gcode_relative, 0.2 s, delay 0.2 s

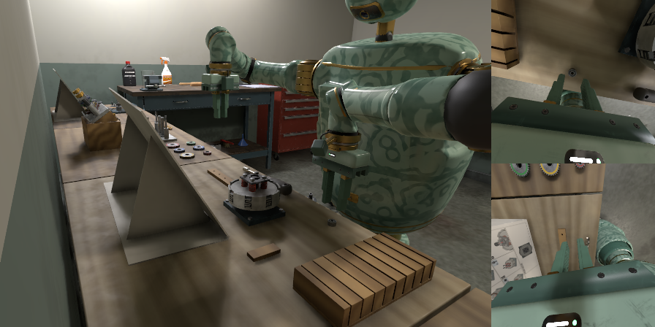R 351 -374 180, 0 0 -100, -98 -19 0, 17. L 308 83 57, 1 0 -100, 1 -100 0, 32. Base. Camera 799 517 342, -50 -81 -31, -86 52 2

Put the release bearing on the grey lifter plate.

T2 G91 G1 X-0.1 Y1.0 Z-20.0
